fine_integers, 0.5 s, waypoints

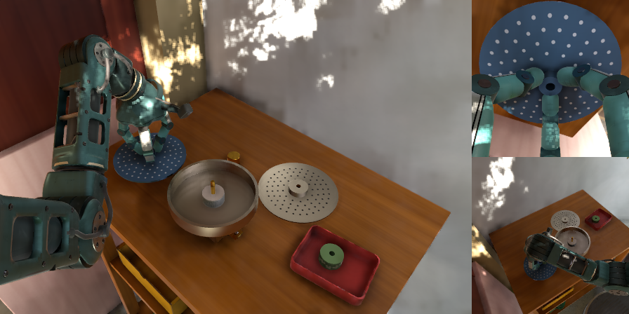R 475 282 77, 0 0 -100, -99 13 0, 19, tips 0 -17 151, 15 8 151, -17 10 151. Camera 152 -213 583, 57 46 -68, 64 -77 0
47472,28162,7702,-20760,23543,36,1863,0,-1657,15145,1472,850,15127,-1669,964,15108

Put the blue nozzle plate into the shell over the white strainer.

47476,20529,14190,-20821,23506,40,314,0,-258,14446,-330,-251,14027,136,-139,14004
